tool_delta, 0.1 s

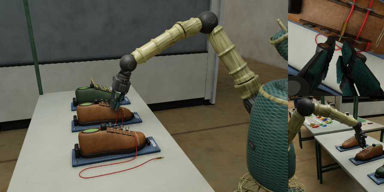R -161 486 1172, -34 94 -8, 90 35 26, 14. Camera 1426, 0 35 94, 100 1 0

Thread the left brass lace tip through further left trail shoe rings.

R502500505500500500499
